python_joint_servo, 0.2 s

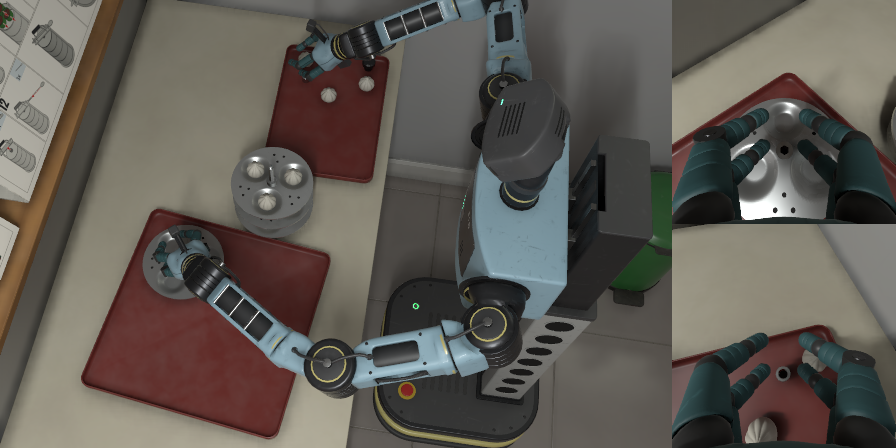R joints 74 92 -97 110 -139 37 -29, 513 -486 817, 68 -18 -71, -26 -97 0, 29, tips 19 -23 131, 19 22 131, -19 23 131, -19 -23 131. L joints 72 22 -83 57 -88 35 -112, 697 41 818, 50 -55 -67, -74 -68 0, 29, tips 19 22 131, 19 -23 131, -19 -23 131, -19 23 131. Torso joints 608. Base. Camera 305 699 2390, 4 -44 -90, -99 -14 3
right.servo_j([1.300, 1.612, -1.694, 1.924, -2.429, 0.642, -0.506])
right.gripper.move(0.029)
right.move_thumb(0.019, -0.023, 0.131)
right.move_index(0.019, 0.022, 0.131)
right.move_middle(-0.019, 0.023, 0.131)
right.move_ring(-0.019, -0.023, 0.131)
left.servo_j([1.262, 0.380, -1.445, 0.988, -1.530, 0.615, -1.955])
left.gripper.move(0.029)
left.move_thumb(0.019, 0.022, 0.131)
left.move_index(0.019, -0.023, 0.131)
left.move_middle(-0.019, -0.023, 0.131)
left.move_ring(-0.019, 0.023, 0.131)
torso.move(0.608)
base.move(0.000, 0.000, 0.000)

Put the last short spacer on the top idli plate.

right.servo_j([1.258, 1.572, -1.729, 1.885, -2.532, 0.597, -0.403])
right.gripper.move(0.020)
right.move_thumb(0.019, -0.018, 0.131)
right.move_index(0.019, 0.017, 0.131)
right.move_middle(-0.019, 0.018, 0.131)
right.move_ring(-0.019, -0.018, 0.131)
left.servo_j([1.262, 0.379, -1.445, 0.987, -1.529, 0.615, -1.956])
left.move_index(0.019, -0.022, 0.131)
left.move_ring(-0.019, 0.023, 0.132)
